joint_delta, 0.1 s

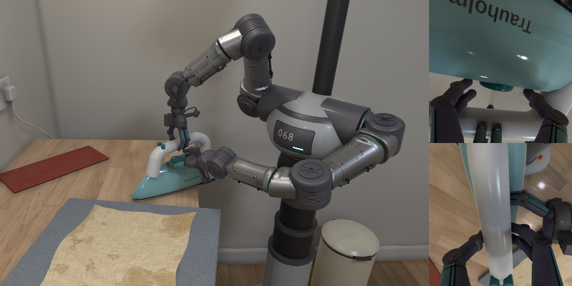R joints 153 -18 -35 123 -141 50 41, 262 -266 966, 0 0 -100, 10 100 0, 22, tips 0 -20 96, 8 13 96, -8 13 96. L joints 73 -9 88 78 92 16 80, 267 -262 927, -5 -95 -31, 99 0 -14, 56, tips 0 32 96, 8 -37 97, -8 -33 97. Torso joints 286. Camera 870 363 1386, -70 -57 -42, -65 76 5

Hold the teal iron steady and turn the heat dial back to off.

R501497502498500505502485t500534479i500478488m500478488 L434479586433642619260495t500496500i500503500m500501500
